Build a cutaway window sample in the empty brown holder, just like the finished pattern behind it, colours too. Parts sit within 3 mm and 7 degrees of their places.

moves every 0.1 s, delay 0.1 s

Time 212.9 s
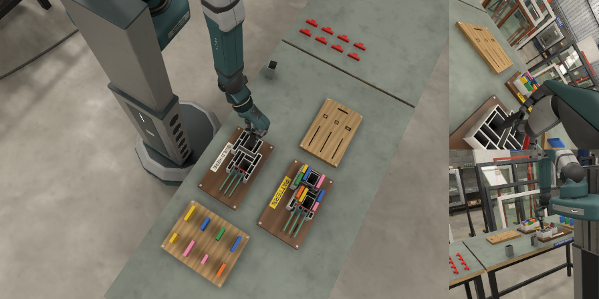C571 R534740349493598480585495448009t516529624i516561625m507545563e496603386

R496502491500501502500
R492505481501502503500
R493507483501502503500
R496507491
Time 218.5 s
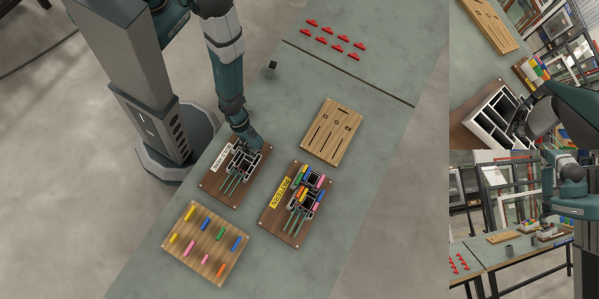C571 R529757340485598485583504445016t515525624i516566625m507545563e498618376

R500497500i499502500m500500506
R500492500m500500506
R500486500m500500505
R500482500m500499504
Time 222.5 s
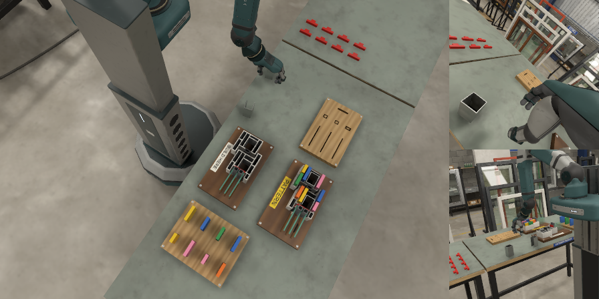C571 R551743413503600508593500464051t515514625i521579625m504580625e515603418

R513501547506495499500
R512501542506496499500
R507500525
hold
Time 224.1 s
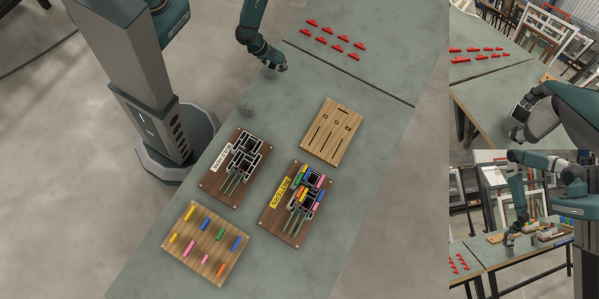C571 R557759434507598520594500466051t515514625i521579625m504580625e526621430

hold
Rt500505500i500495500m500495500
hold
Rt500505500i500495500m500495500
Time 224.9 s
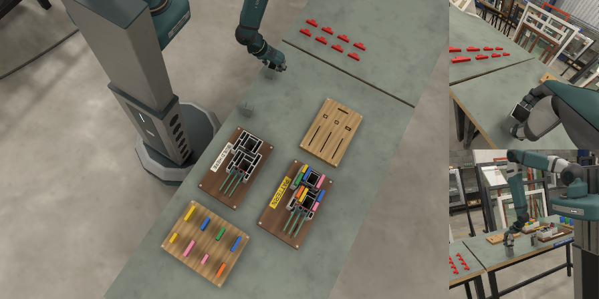C571 R557759434507598520594500466036t515520625i521572625m504572625e526621430

Rt500505500i500495500m500495500
Rt500501500i500499500m500499500
Rt500504499i500498499
Rm500500499
Rt500506499i500496499m500497499
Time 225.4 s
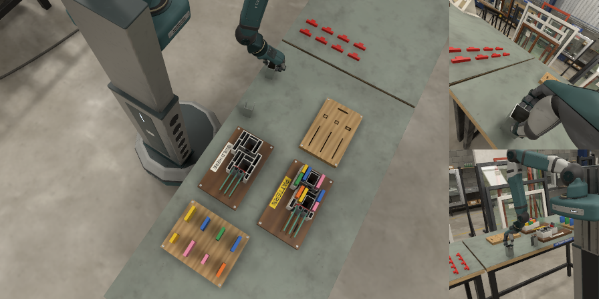C571 R557759434507598520594500466031t516523625i521569625m504569626e526620430

hold
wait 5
R500500501499499500500
R500500502494492502500
R501500502489484503500
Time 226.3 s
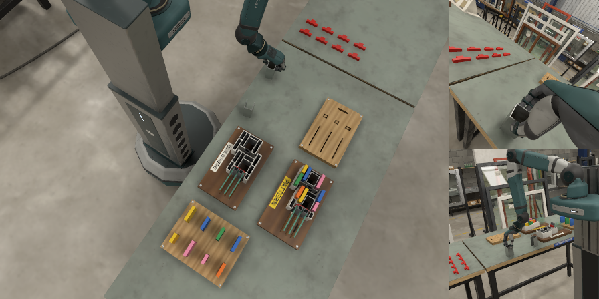C571 R557759434506598519595500468030t515523625i521568625m504569625e526621430

R501500503487481503500
R500500503487481502500
R500501502492488501500
hold
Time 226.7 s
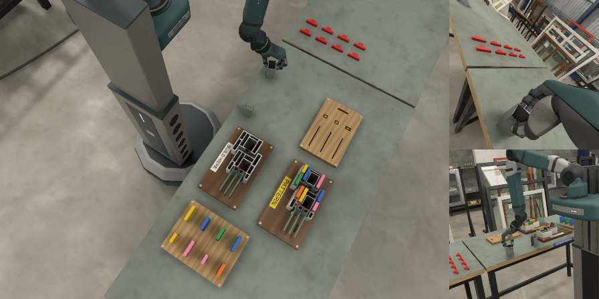C571 R556760435500600501600500494030t516523625i521568625m504568625e526619432

R500500500
hold
Rt500507498i500495499
Rt500513497i499492499m500496499
R500499500t501519495i499488497m500493498
R500491500t501520495i499487497
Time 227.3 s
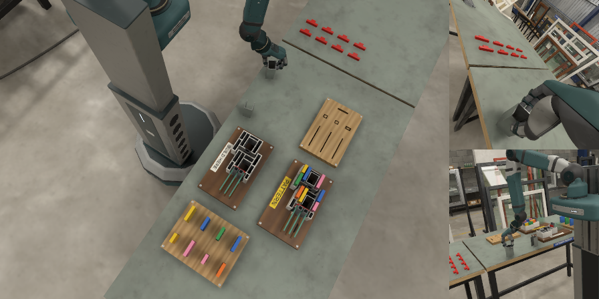C571 R556760435499600500600501495029t516524624i521568625m504568625e526619432

R500481500
R500470500
R499462499
R499458493499501499500
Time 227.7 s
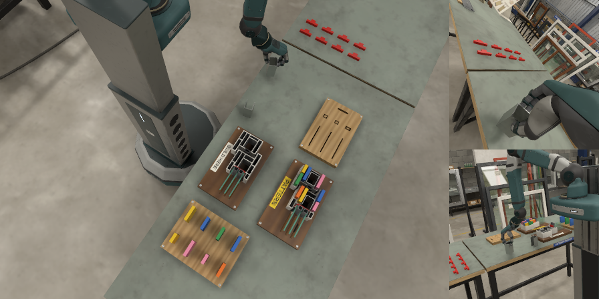C571 R556752435500600500600500495028t515524624i521568626m504568625e522611432

R497461483499503499500
R493475469499507498500
R490490457498510498500
R490498451497510498500
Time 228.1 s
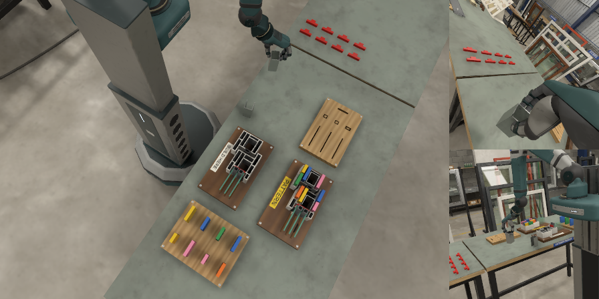C571 R555737427502600499599498490028t515524624i521568626m504568625e512597428

R489500449497511497500
R488499448497511497500
R488499448496511498500
R488500448496511498500
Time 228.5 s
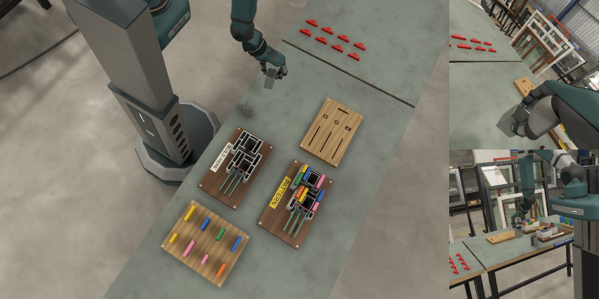C571 R550736406505600495596494474028t515524624i521568626m504568625e509598416

R488500448496511498500
R488499448496510498500
R488499448495510498500
R488499448495510498500
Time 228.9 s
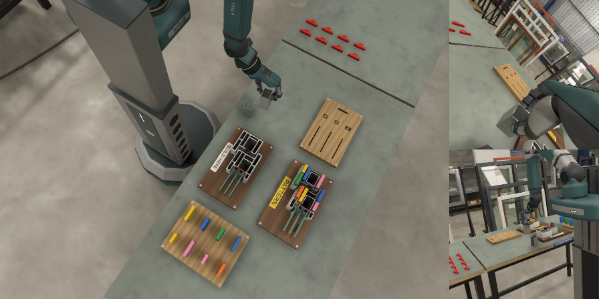C571 R545736382507599488590488458028t515524624i521568626m504568625e504599401

R489499452496509499500
R492500469
R496500488498502500500
hold
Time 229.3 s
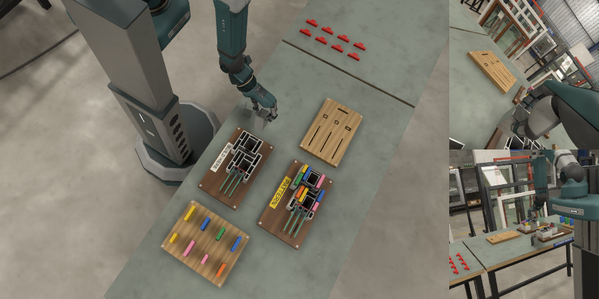C571 R541736366507598483585485449028t515524624i521568626m504568625e501601394

hold
B499500500
B490500500
B476500501
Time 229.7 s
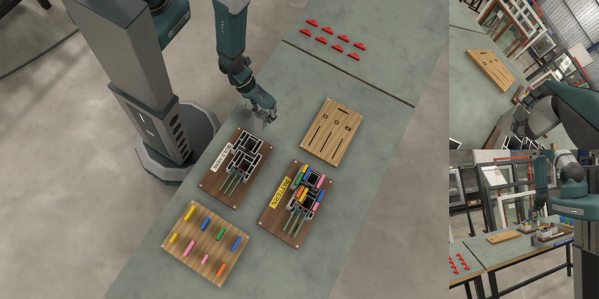C571 R541736365507598482585485449028t515524624i521568626m504568625e501601394

B462500502
B455500502
B456500502
R501499501500500500500 B465500502
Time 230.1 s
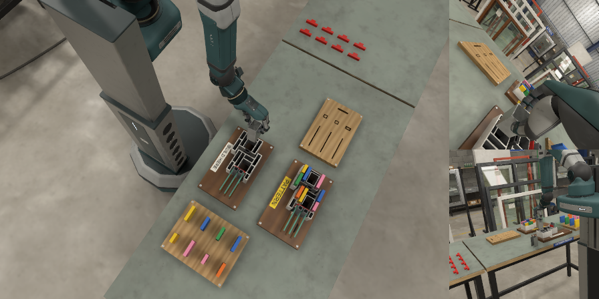C571 R533736353507598483585485449028t515524624i521568626m504568625e493601382

B481500501
hold
hold
hold
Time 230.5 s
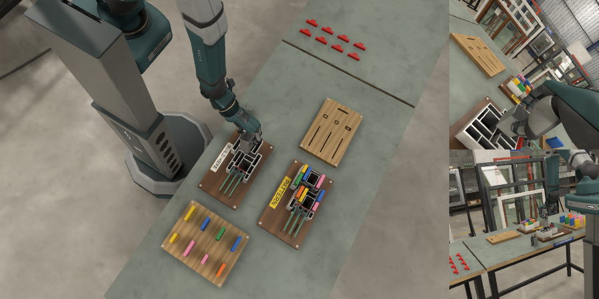C571 R528736345507598483585485450028t515524624i521568626m504568625e488601374

hold
hold
hold
R501500502
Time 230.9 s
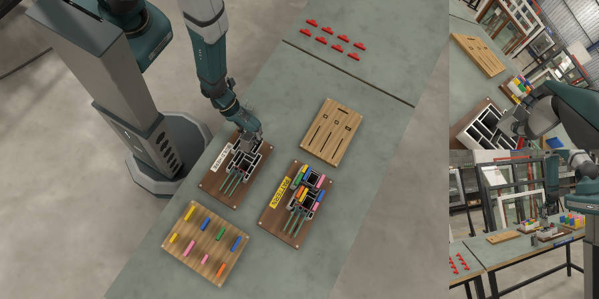C571 R528736345507598483585485450028t515524624i521568626m504568625e488601374

R505501508500499499500
R509502513501497499500
R507507511
R504512506500499499500
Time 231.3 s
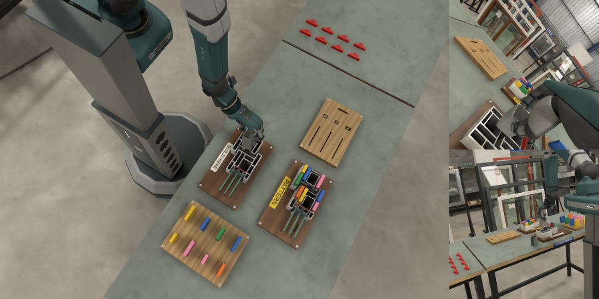C571 R530736348508598483586484451028t515524624i521568626m504568625e489601375

R502514502
R500513501
R500508501
R500504501
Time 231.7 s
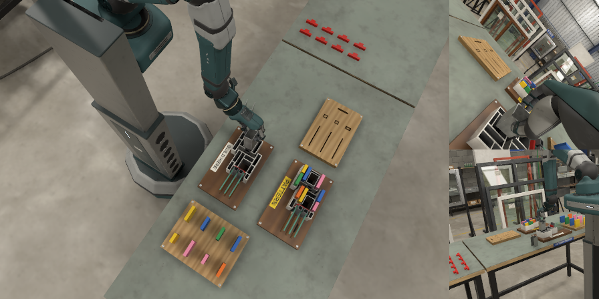C571 R531742350509598483586484452028t515524624i521568626m504568625e493607374

R499501502
R499500503501500500500
R500500503501500501500
R500500502502500502500
